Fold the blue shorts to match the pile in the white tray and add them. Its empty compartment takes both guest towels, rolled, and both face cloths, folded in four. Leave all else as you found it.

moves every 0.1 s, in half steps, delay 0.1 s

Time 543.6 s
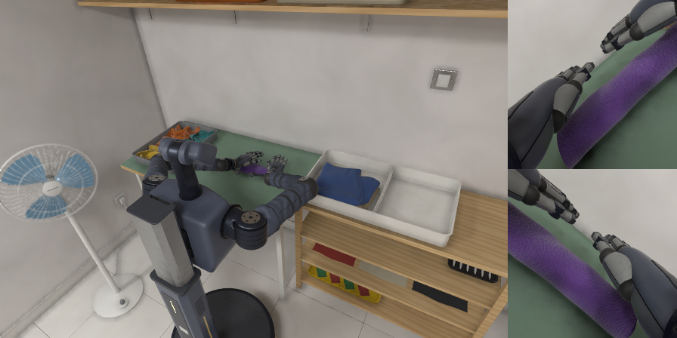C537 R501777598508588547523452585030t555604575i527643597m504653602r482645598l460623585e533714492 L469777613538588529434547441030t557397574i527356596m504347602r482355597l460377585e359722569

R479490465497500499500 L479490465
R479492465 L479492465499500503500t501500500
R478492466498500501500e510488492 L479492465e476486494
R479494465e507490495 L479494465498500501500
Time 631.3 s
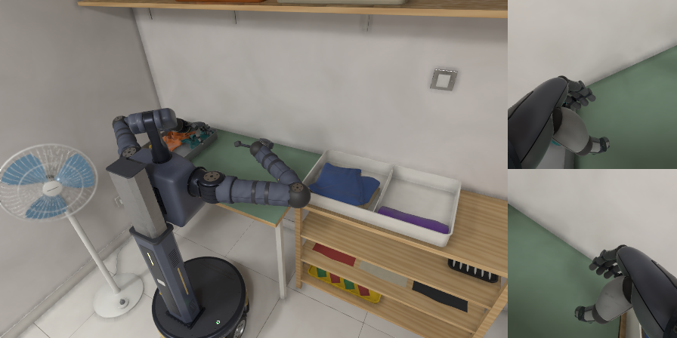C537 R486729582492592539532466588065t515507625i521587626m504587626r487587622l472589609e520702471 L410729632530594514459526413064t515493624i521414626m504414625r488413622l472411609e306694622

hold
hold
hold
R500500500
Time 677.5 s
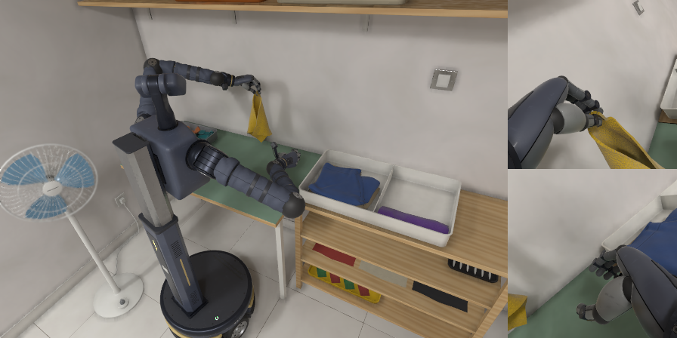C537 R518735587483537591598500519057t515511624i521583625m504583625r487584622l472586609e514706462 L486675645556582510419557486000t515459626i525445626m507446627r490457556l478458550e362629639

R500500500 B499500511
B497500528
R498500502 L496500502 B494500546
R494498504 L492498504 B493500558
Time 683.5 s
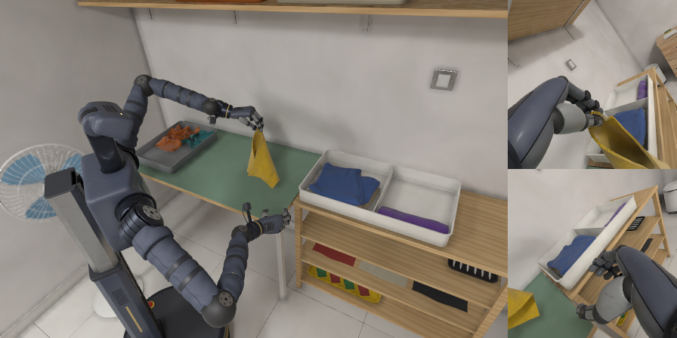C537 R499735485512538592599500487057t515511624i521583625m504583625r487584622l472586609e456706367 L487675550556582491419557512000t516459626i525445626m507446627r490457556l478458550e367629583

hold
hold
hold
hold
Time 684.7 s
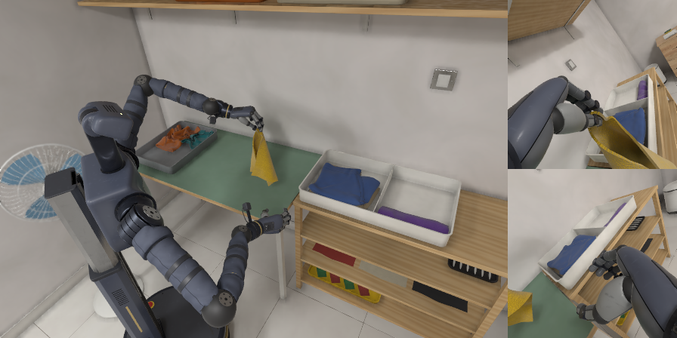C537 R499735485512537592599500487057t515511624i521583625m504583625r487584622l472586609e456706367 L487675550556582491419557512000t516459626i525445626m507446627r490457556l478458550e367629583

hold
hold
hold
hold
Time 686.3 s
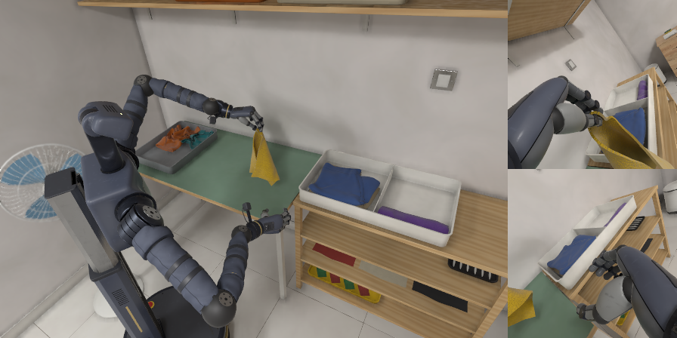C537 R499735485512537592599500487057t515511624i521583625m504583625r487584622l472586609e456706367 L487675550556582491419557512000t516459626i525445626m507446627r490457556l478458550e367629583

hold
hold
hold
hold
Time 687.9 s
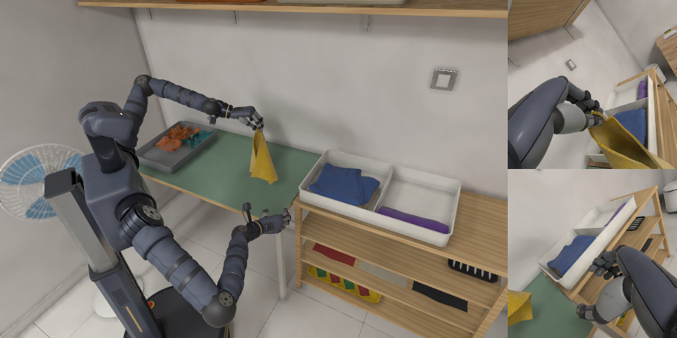C537 R499735485512537592599500487057t515511624i521583625m504583625r487584622l472586609e456706367 L487675550556582491419557512000t516459626i525445626m507446627r490457556l478458550e367629583

hold
hold
hold
hold
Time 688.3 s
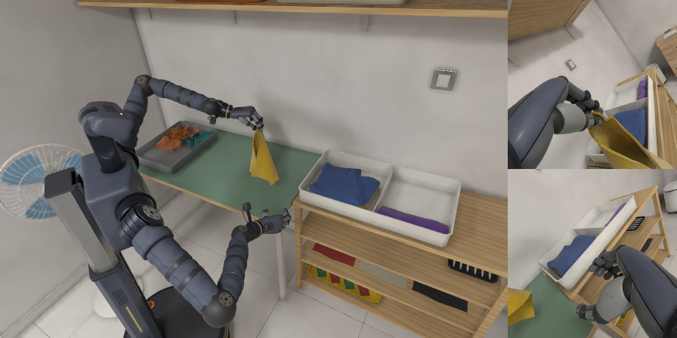C537 R499735485512537592599500487057t515511624i521583625m504583625r487584622l472586609e456706367 L487675550556582491419557512000t516459626i525445626m507446627r490457556l478458550e367629583

hold
hold
hold
hold
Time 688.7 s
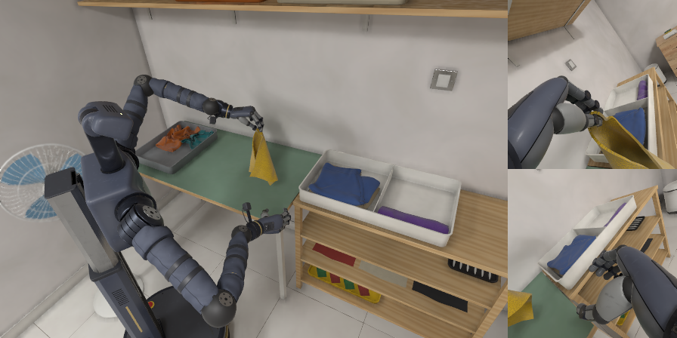C537 R499735485512537592599500487057t515511624i521583625m504583625r487584622l472586609e456706367 L487675550556582491419557512000t516459626i525445626m507446627r490457556l478458550e367629583

hold
hold
hold
hold
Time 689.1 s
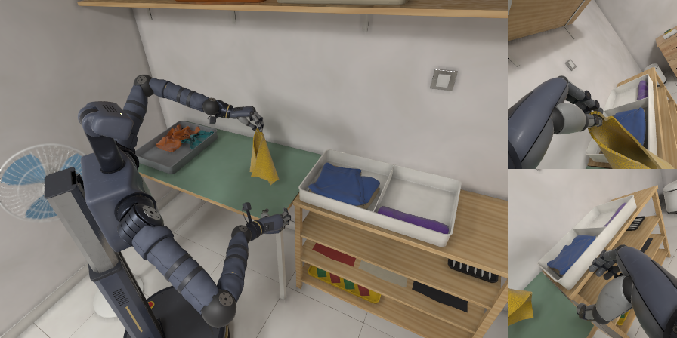C537 R499735485512537592599500487057t515511624i521583625m504583625r487584622l472586609e456706367 L487675550556582491419557512000t516459626i525445626m507446627r490457556l478458550e367629583

hold
hold
hold
hold
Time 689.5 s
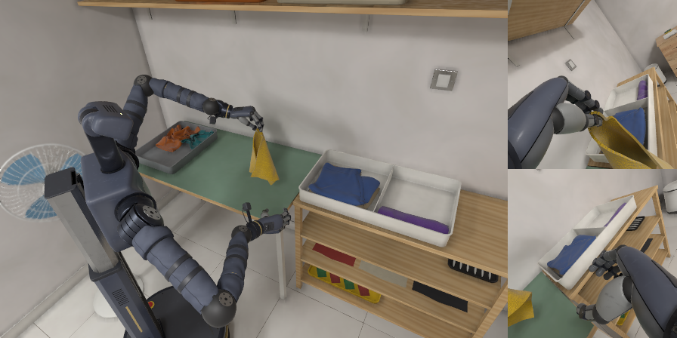C537 R499735485512537592599500487057t515511624i521583625m504583625r487584622l472586609e456706367 L487675550556582491419557512000t516459626i525445626m507446627r490457556l478458550e367629583

hold
hold
hold
hold
hold
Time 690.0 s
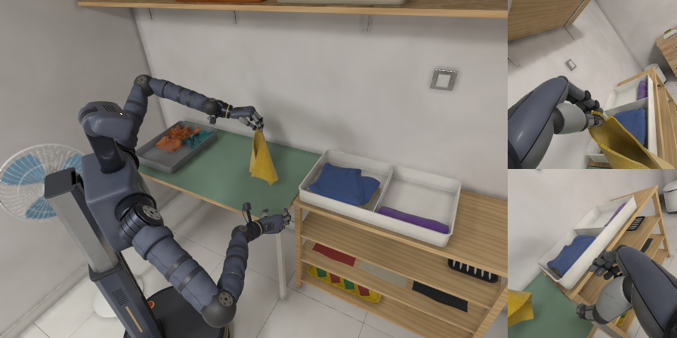C537 R499735485512537592599500487057t515511624i521583625m504583625r487584622l472586609e456706367 L487675550556582491419557512000t516459626i525445626m507446627r490457556l478458550e367629583

hold
hold
hold
hold
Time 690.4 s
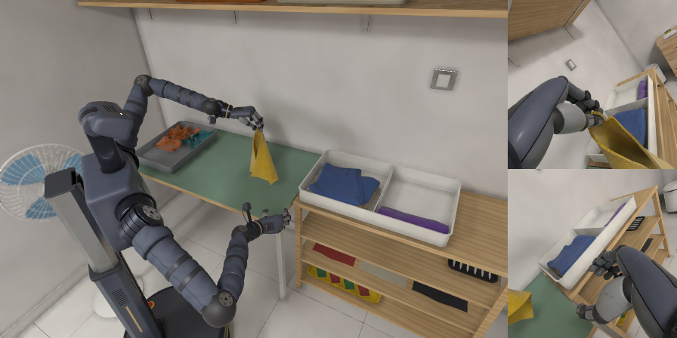C537 R499735485512537592599500487057t515511624i521583625m504583625r487584622l472586609e456706367 L487675550556582491419557512000t516459626i525445626m507446627r490457556l478458550e367629583

hold
hold
hold
hold
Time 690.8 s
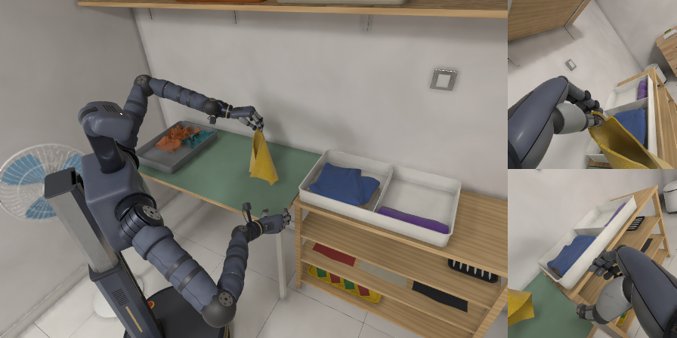C537 R499735485512537592599500487057t515511624i521583625m504583625r487584622l472586609e456706367 L487675550556582491419557512000t516459626i525445626m507446627r490457556l478458550e367629583

hold
hold
hold
hold
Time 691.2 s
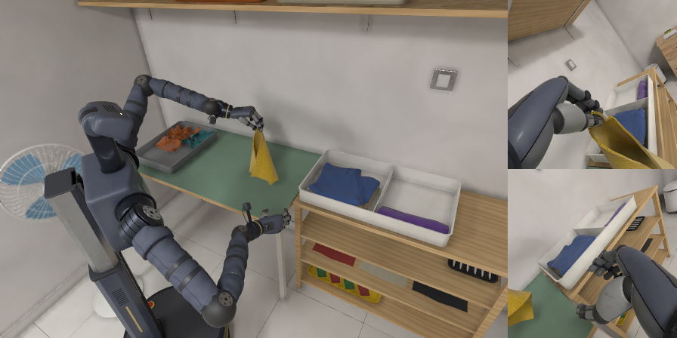C537 R499735485512537592599500487057t515511624i521583625m504583625r487584622l472586609e456706367 L487675550556582491419557512000t516459626i525445626m507446627r490457556l478458550e367629583

hold
hold
hold
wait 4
Le499514509
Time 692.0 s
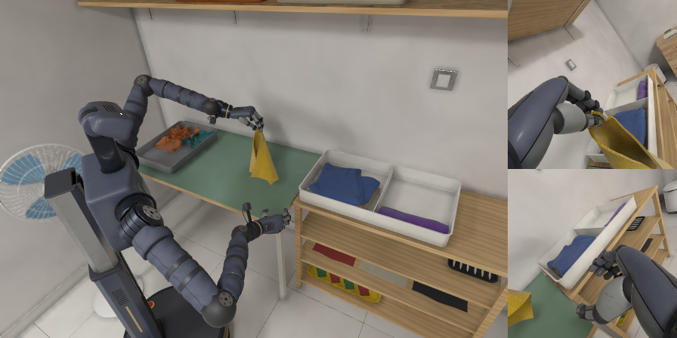C537 R499735485512537592599500487057t515511624i521583625m504583625r487584622l472586609e456706367 L487675550556582491419557512000t516459626i525445626m507446627r490457556l478458550e367629583

Le497528518
Le498536520
Le499540522
Le501544523
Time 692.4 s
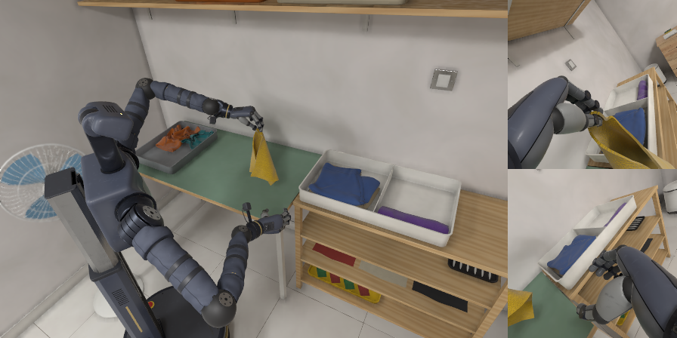C537 R499735485512538592599500487057t515511624i521583625m504583625r487584622l472586609e456706367 L487675550556582491419557512000t516459626i525445626m507446627r490457556l478458550e367634585

Le501548523
Le502554521
Le503558520
Le503542512
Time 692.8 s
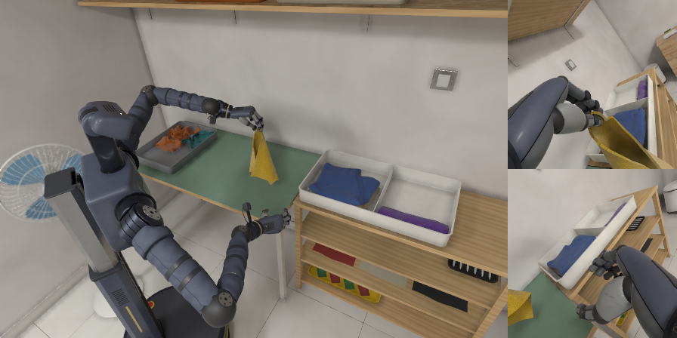C537 R499735485512538592599500487057t515511624i521583625m504583625r487584622l472586609e456706367 L487675549556582492419557512000t516459626i525445626m507446627r490457556l478458550e368648591

hold
hold
hold
hold
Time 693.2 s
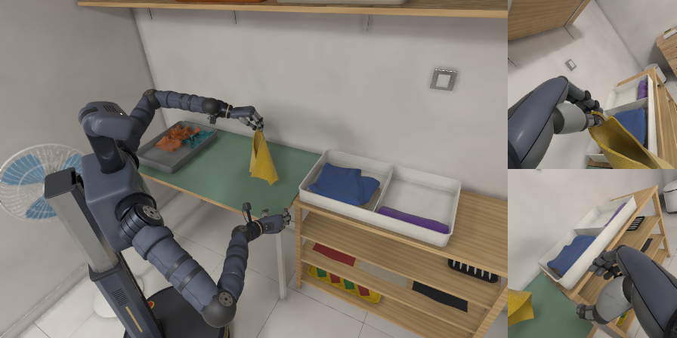C537 R499735485512538592599500487057t515511624i521583625m504583625r487584622l472586609e456706367 L487675550556582491419557512000t516459626i525445626m507446627r490457556l478458550e368650592

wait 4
L499498502
L495496514500496500500
L487494535500492500500
L476490557502488501500e462486505
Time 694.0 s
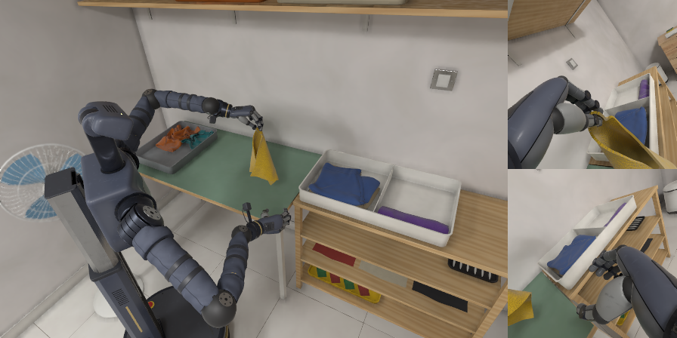C537 R499735485512537592599500487057t515511624i521583625m504583625r487584622l472586609e456706367 L487674552556582492418557511000t516459626i525445626m507446627r490457556l478458550e367649592

L465486576500482503500e450478504
L454482590499476502500e439478503
L446480602500474503500e430480501
L436478609500472503500e424484499
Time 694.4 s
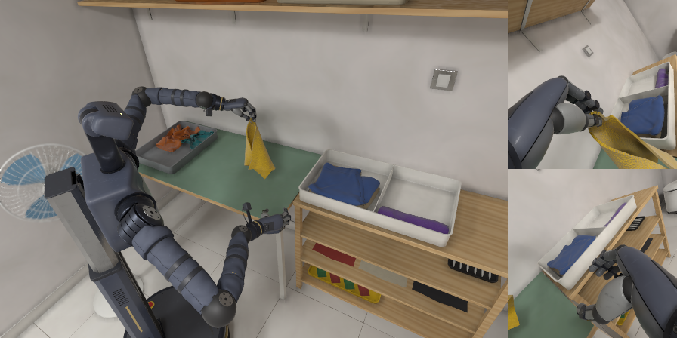C537 R499735485512537592599500487057t515511624i521583625m504583625r487584622l472586609e456706367 L479671569556583501417556499000t515459626i525445626m507446627r490457556l478458550e357646593

L427480610499470504500e420490498
L420486607499470504500e419496496
L414492601499470504500e421504492
L413496590499472504500e424514492
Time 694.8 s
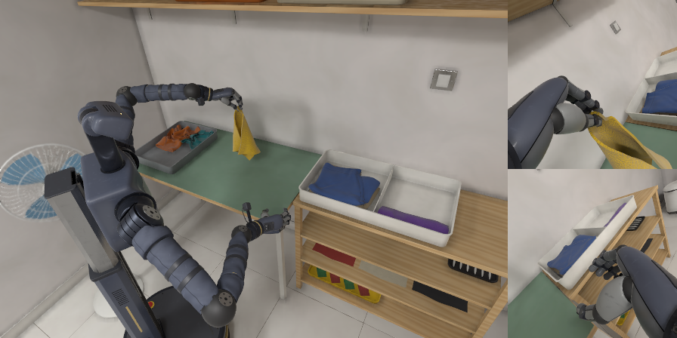C537 R499735485512537592599500487057t515511624i521583625m504583625r487584622l472586609e456706367 L462668594553584512418554480000t515459626i525446626m507446627r490457556l478458550e339644593

L418504579499474504500e431520492
L425510566499476504500e443524493
L434516551499480504500e450528494
L445520539500484503500e459530495
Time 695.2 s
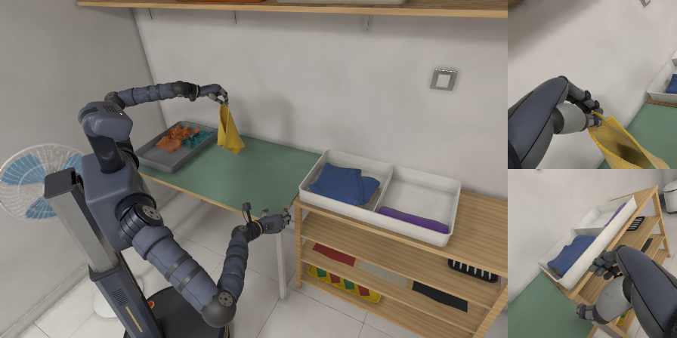C537 R499735485512537592599500487057t515511624i521583625m504583625r487584622l472586609e456706367 L445669610548586520422552465000t515459626i525446626m507446627r490457556l478458550e324649591

L457520528500486503500i497510497e468528497
L468518517500490503500e480522498
L477516511500494503500e487516498
L488510506500496503500e493510500
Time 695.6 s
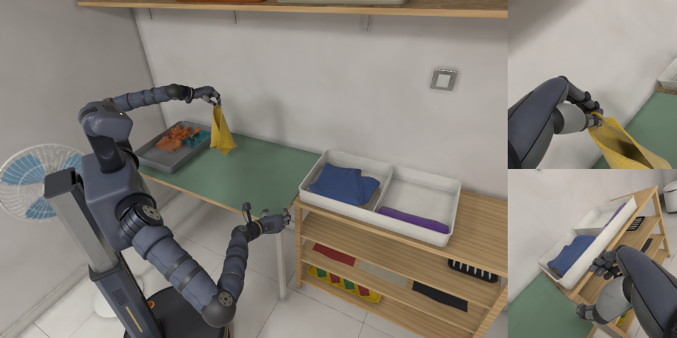C537 R499735485512538592599500487057t515511624i521583625m504583625r487584622l472586609e456706367 L436673616545586524425551458000t515459626i524446626m507446627r490457556l478458550e317655590

L495504504e497506500
hold
hold
hold
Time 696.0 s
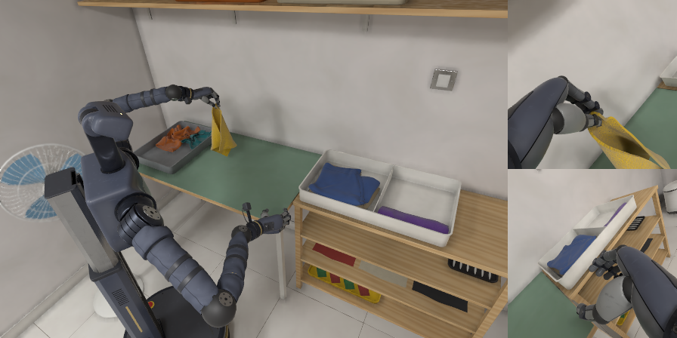C537 R499735485512538592599500487057t515511624i521583625m504583625r487584622l472586609e456706367 L435675617543587525425550457000t515459626i524446626m507446627r490457556l478458550e316657590

hold
hold
hold
hold
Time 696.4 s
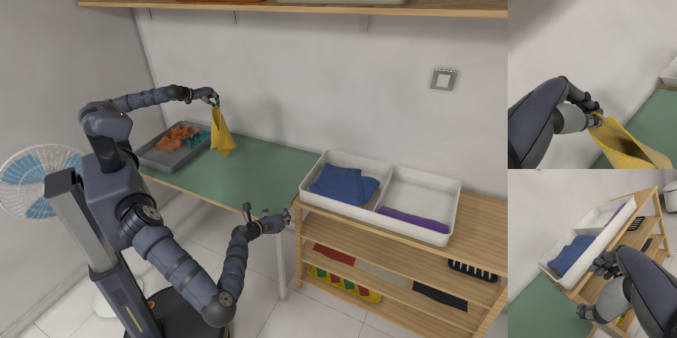C537 R499735485512537592599500487057t515511624i521583625m504583625r487584622l472586609e456706367 L435674617543587525425550457000t515459626i524446626m507446627r490457556l478458550e316657590

hold
hold
hold
hold
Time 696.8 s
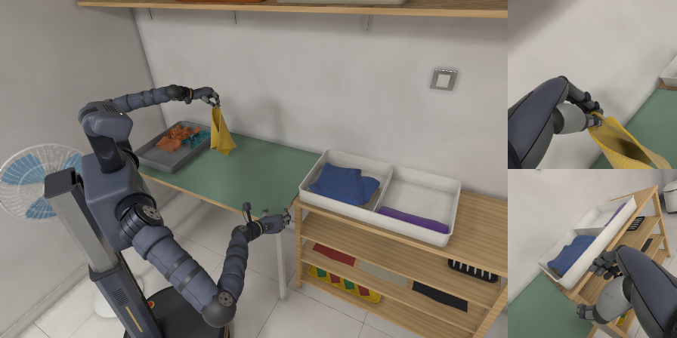C537 R499735485512538592599500487057t515511624i521583625m504583625r487584622l472586609e456706367 L435674617543587525425550457000t515459626i524446626m507446627r490457556l478458550e316657590

hold
hold
hold
hold
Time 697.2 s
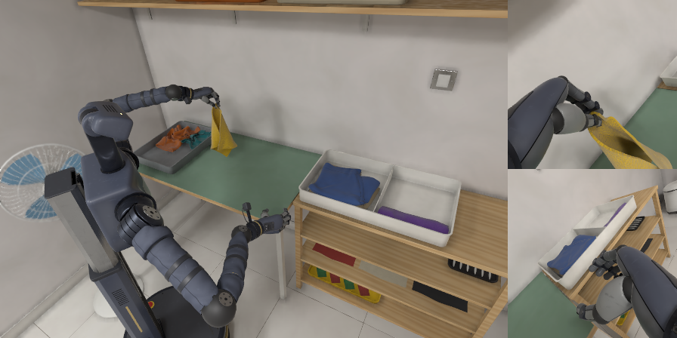C537 R499735485512538592599500487057t515511624i521583625m504583625r487584622l472586609e456706367 L435674617543587525425550457000t515459626i524446626m507446627r490457556l478458550e316657590

hold
hold
hold
hold
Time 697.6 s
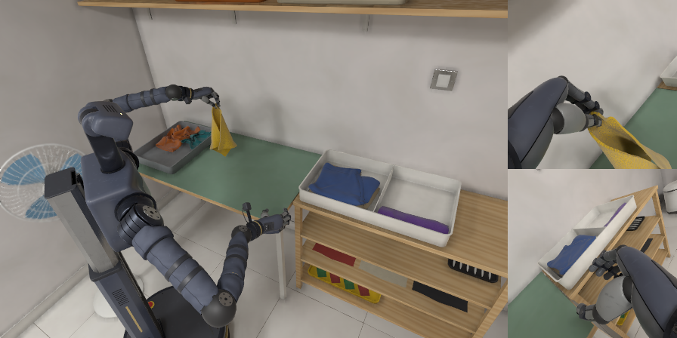C537 R499735485512538592599500487057t515511624i521583625m504583625r487584622l472586609e456706367 L435674617543587525425550457000t515459626i524446626m507446627r490457556l478458550e316657590

hold
hold
hold
hold
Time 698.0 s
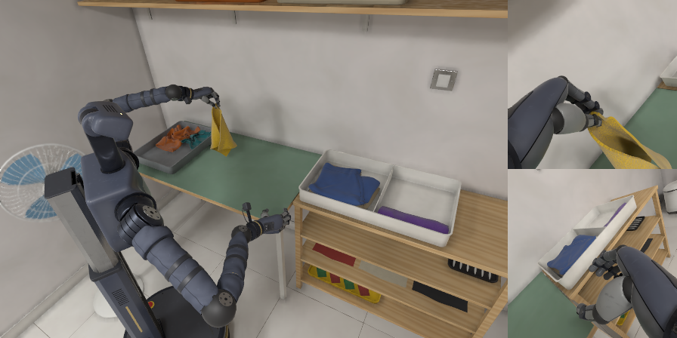C537 R499735485512538592599500487057t515511624i521583625m504583625r487584622l472586609e456706367 L435674617543587525425550457000t515459626i524446626m507446627r490457556l478458550e316657590

hold
hold
hold
hold
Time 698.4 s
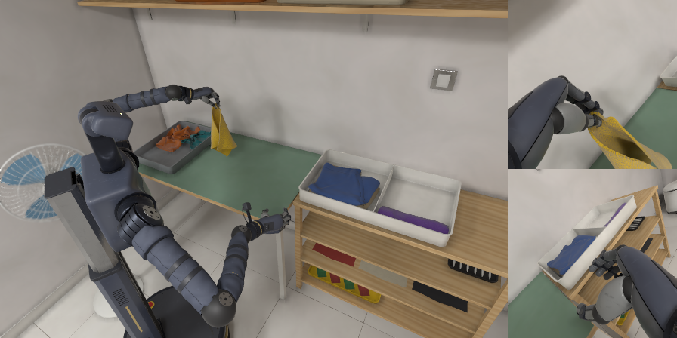C537 R499735485512538592599500487057t515511624i521583625m504583625r487584622l472586609e456706367 L435674617543587525425550457000t515459626i524446626m507446627r490457556l478458550e316657590

hold
hold
hold
hold
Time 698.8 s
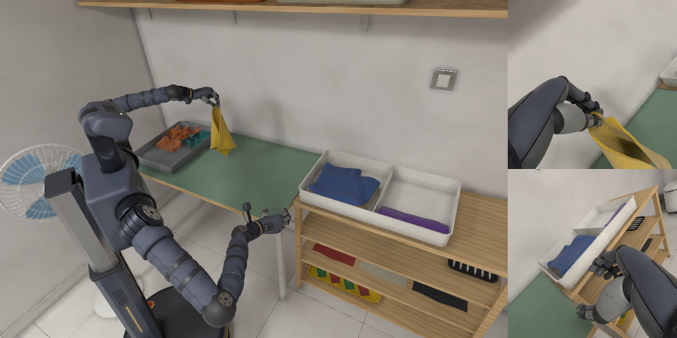C537 R499735485512538592599500487057t515511624i521583625m504583625r487584622l472586609e456706367 L435674617543587525425550457000t515459626i524446626m507446627r490457556l478458550e316657590

hold
hold
hold
hold
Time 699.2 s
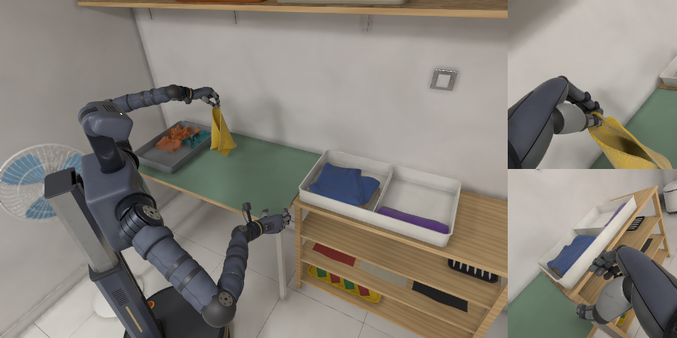C537 R499735485512538592599500487057t515511624i521583625m504583625r487584622l472586609e456706367 L435674617543587525425550457000t515459626i524446626m507446627r490457556l478458550e316657590

hold
hold
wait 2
Le502516504
Le503528507
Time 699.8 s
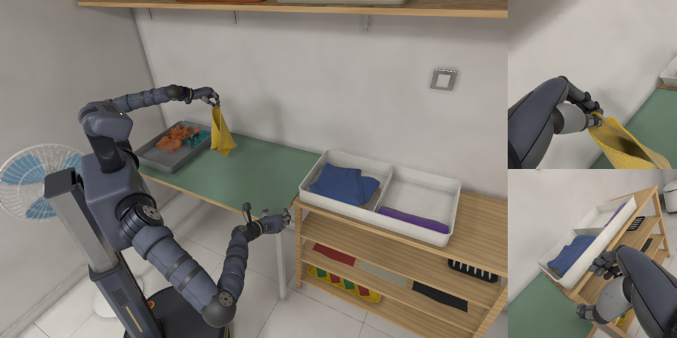C537 R499735485512537592599500487057t515511624i521583625m504583625r487584622l472586609e456706367 L435674616544586525425550457000t515459626i524446626m507446627r490457556l478458550e316658591

Le505528506
hold
Le502518504
hold
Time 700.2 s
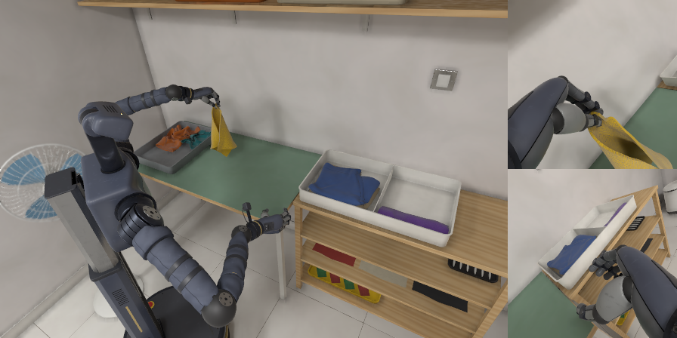C537 R499735485512538592599500487057t515511624i521583625m504583625r487584622l472586609e456706367 L435674617543587525425550457000t515459626i524446626m507446627r490457556l478458550e317662592

L498502499e505514504
Le505514504
hold
Le502510504
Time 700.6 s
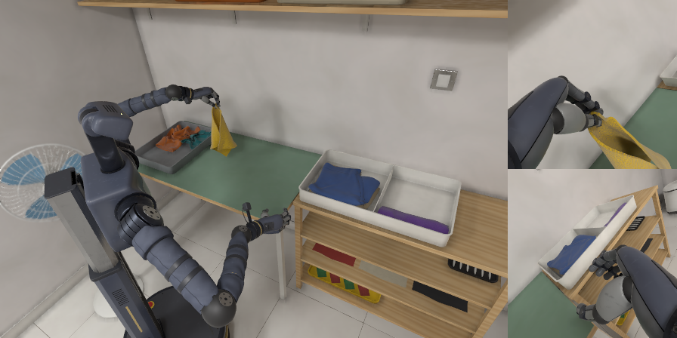C537 R499735485512538592599500487057t515511624i521583625m504583625r487584622l472586609e456706367 L435675616543587525425550457000t515459626i524446626m507446627r490457556l478458550e317665592

hold
hold
Re500500500 Le502510501
hold
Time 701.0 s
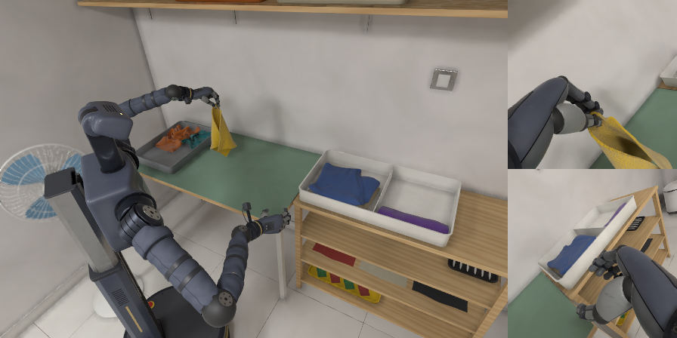C537 R499735485512538592599500487057t515511624i521583625m504583625r487584622l472586609e456706367 L435674616543587525425550457000t515459626i524446626m507446627r490457556l478458550e318666592

hold
hold
hold
hold
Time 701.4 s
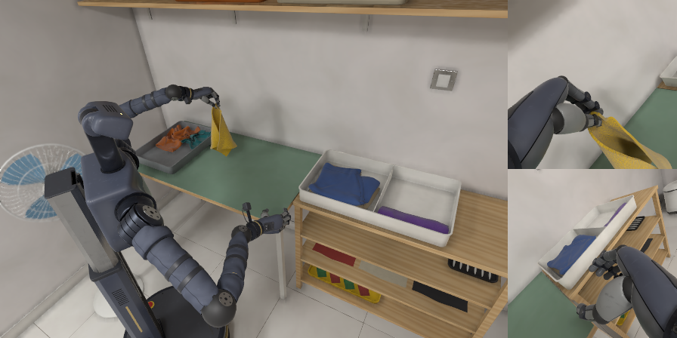C537 R499735485512538592599500487057t515511624i521583625m504583625r487584622l472586609e456706367 L435674616543587525425550457000t515459626i524446626m507446627r490457556l478458550e318668593

hold
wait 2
L497500500
L496500502
L492500504500498500500
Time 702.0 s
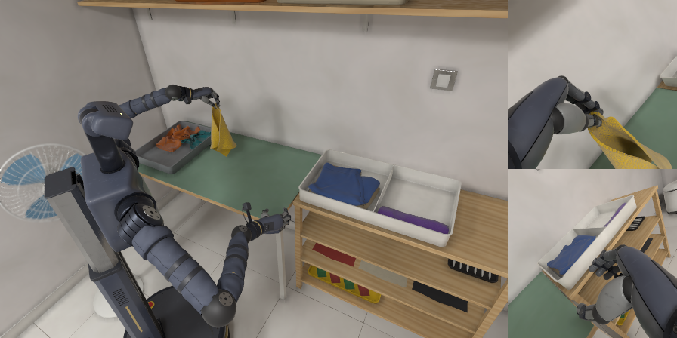C537 R499735485512538592599500487057t515511624i521583625m504583625r487584622l472586609e456706367 L435674617543587525425550457000t515459626i524446626m507446627r490457556l478458550e318668593

L490500507500496500500
L489500509500496500500
L487500511500494500500
L485502511500494500500
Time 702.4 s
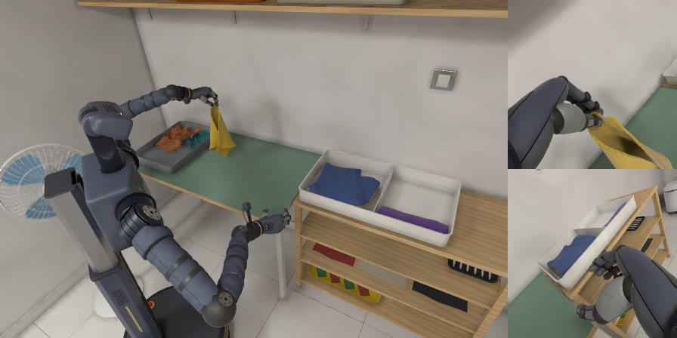C537 R499735485512538592599500487057t515511624i521583625m504583625r487584622l472586609e456706367 L432675619543587527426550454000t515459626i524446626m507446627r490457556l478458550e316668592

L482502511500494500500
L481504513500492500500
L481504513500492500500
L479506515500492500500
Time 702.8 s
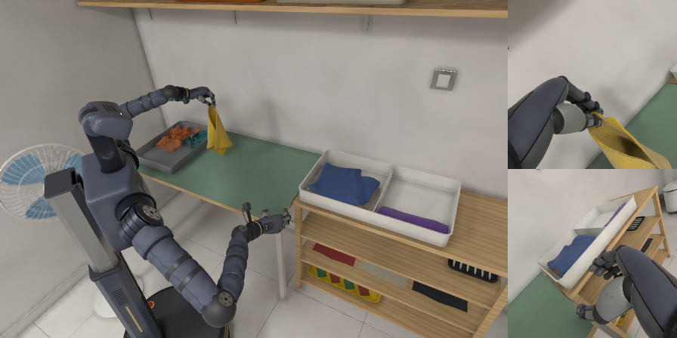C537 R499735485512538592599500487057t515511624i521583625m504583625r487584622l472586609e456706367 L429675621541586528429550451000t515459626i524447626m507446627r490457556l478458550e314669591

L479506515500492500500
L478508514500490500500
L479510512500490500500e488510496
L482512511500492500500e489512495
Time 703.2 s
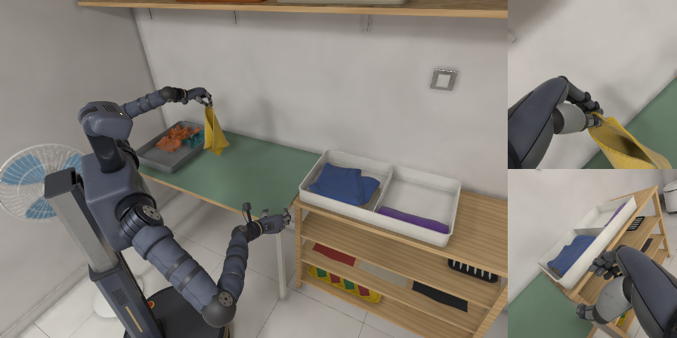C537 R499735485512538592599500487057t515511624i521583625m504583625r487584622l472586609e456706367 L424677624539587531432550446000t514459626i524447626m507446627r490457556l478458550e311671590

L483512510500492500500e491510496
Re499500502 L485516507499492502500e498530499
L490516503502492501500e503536500
L496522499500494500500e509544501
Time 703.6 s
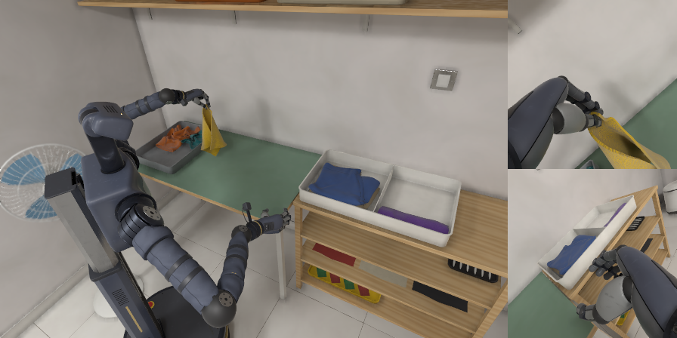C537 R499735485512538592599500487057t515511624i521583625m504583625r487584622l472586609e456706367 L420679627538587533435550443000t514459626i524447626m507446627r490457556l478458550e309673589

L501530496500494500500e513548502
L509528491500496500500e515546503
L515526486e521540505
L520520482500498500500e523528506
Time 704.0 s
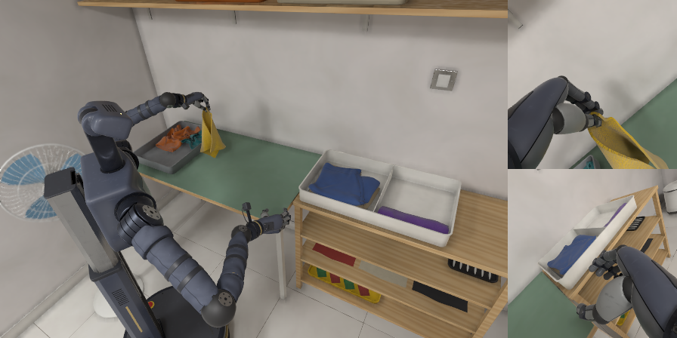C537 R499735485512538592599500487057t515511624i521583625m504583625r487584622l472586609e456706367 L421685626536587534437550440000t514459626i524447626m507446627r490457556l478458550e312683590

L521514481e520518507
L525508479500502500500e521510508
L526508477e526508509
L528504478500504500500e529510508
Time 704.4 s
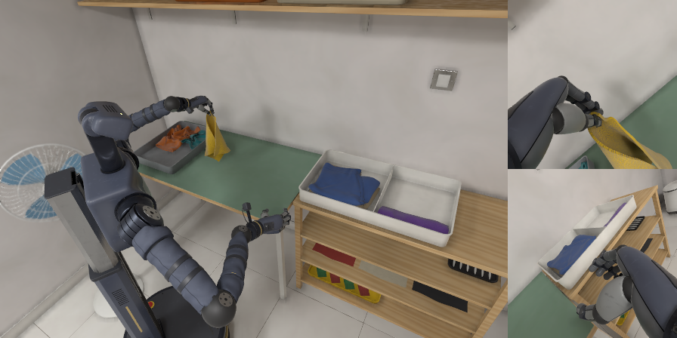C537 R499735485512538592599500487057t515511624i521583625m504583625r487584622l472586609e456706367 L425687622536587534437550441000t514459626i524447626m507446627r490457556l478458550e316685591

L530502475500504500500e526512509
L533498472500504500500e535510510
L535496469500506500500e537510510
L535494469500506500500e537502510
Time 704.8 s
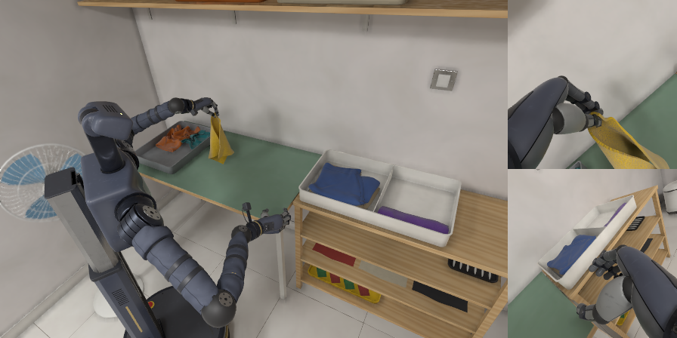C537 R499735485512538592599500487057t515511624i521583625m504583625r487584622l472586609e456706367 L432687616537587533435550442000t514459626i524447626m507446627r490457556l478458550e322688593

L535492469500506500500e533500509
L532488469500506500500e533494509
L531486468498506499500e531492508
L530486470498506499500e529486508
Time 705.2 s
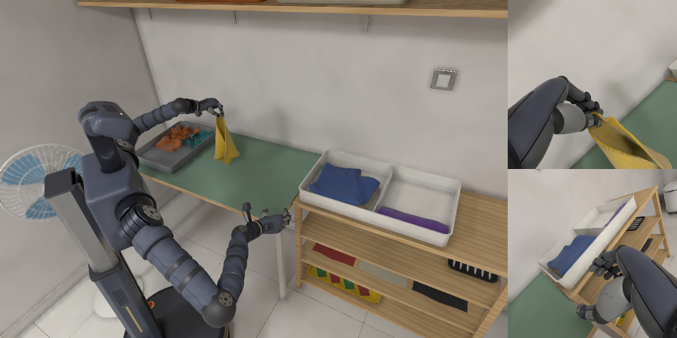C537 R499735485512538592599500487057t515511624i521583625m504583625r487584622l472586609e456706367 L440685609538587532433550445000t514459626i524447626m507446627r490457556l478458550e330688595

L528486468500506500500e529484508
L526484472500506500500e527484507
L523482475e523484506
L519484477501504498500e519484504
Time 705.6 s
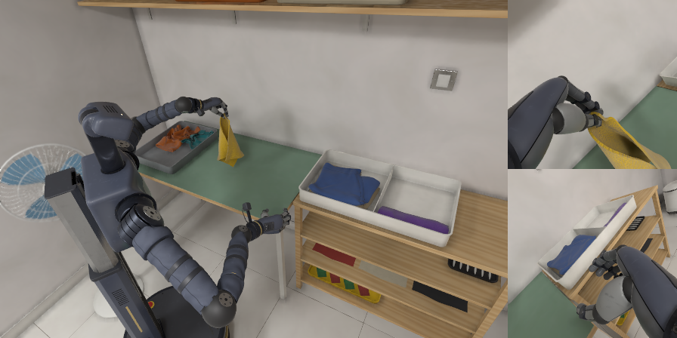C537 R499735485512538592599500487057t515511624i521583625m504583625r487584622l472586609e456706367 L446682603540587530430550448000t514459626i524447626m507446627r490457556l478458550e337685596

L515486479501504498500e515484503
L514486481500504500500e515482503
L512486484e519484501
L509490487e510488503
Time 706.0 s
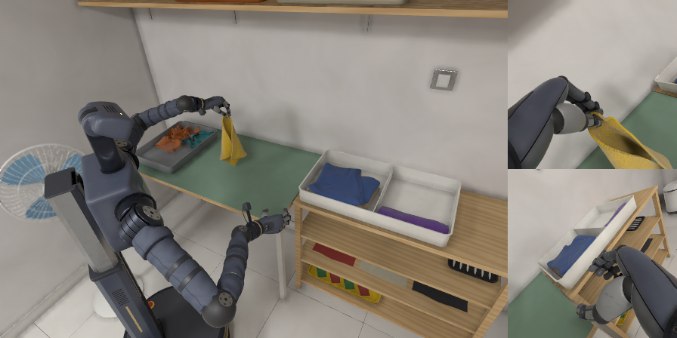C537 R499735485512538592599500487057t515511624i521583625m504583625r487584622l472586609e456706367 L449679598541587529429550450000t515459626i524447626m507446627r490457556l478458550e341681597

L507492490500502500500e506488502
L506492492e506494502
L505492494e510494500
Le502498501
